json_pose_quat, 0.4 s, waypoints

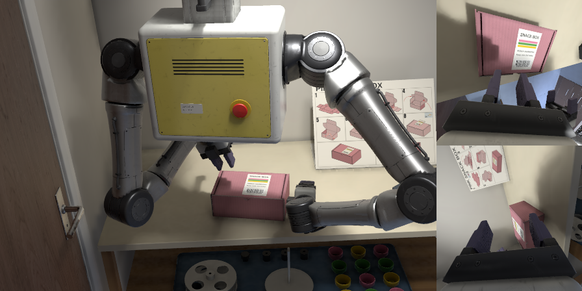R 116 -200 150, 94 -2 -34, -34 1 -94, 70. L 238 53 180, 17 -34 -92, -7 -94 34, 31. Base. Camera -1151 -263 1028, 85 20 -48, 19 -98 -7
{"right": {"position": [0.116, -0.200, 0.150], "rotation": [0.402, -0.575, 0.584, -0.409], "gripper": 0.070}, "left": {"position": [0.238, 0.053, 0.180], "rotation": [0.173, 0.981, -0.018, 0.091], "gripper": 0.031}, "base": [0.000, 0.000, 0.000]}

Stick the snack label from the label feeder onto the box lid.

{"left": {"position": [0.239, 0.059, 0.183], "rotation": [0.174, 0.979, 0.006, 0.101], "gripper": 0.070}}
